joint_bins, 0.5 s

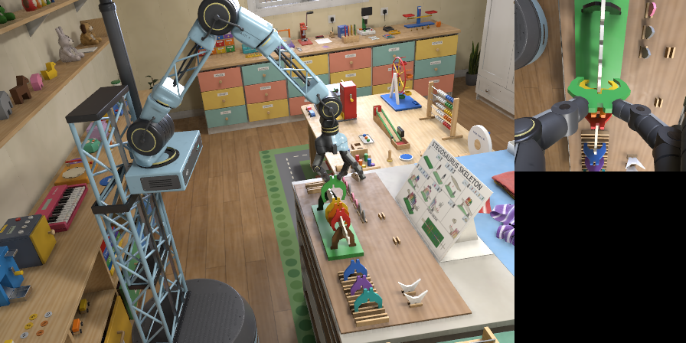R joints 7 35 9 108 -8 36 -1, 700 -3 266, 2 0 -100, 99 14 2, 23, tips 0 -25 175, 30 105 172, 0 22 178, -30 100 175. Torso joints 619. Camera 612 -1371 1071, -12 87 -48, 99 7 -12

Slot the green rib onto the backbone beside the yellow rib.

126 138 126 129 126 116 130 15 128 128 128 128 128 128 128 128 128 128 128 128 128
